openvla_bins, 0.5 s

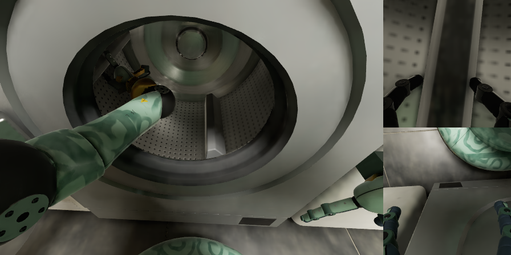R 207 124 234, 0 70 72, -100 -3 3, 83, tips 0 -50 96, 0 49 97. L -205 -144 387, -81 -54 23, -19 61 77, 42, tips 0 26 97, 0 -27 96. Head 3 46. Camera 653, 0 -70 -72

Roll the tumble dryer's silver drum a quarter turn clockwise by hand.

128 128 128 128 128 128 255 128 128 128 128 128 128 152 93 83 107 70 161 124 128 129 128 128 128 128 128 128
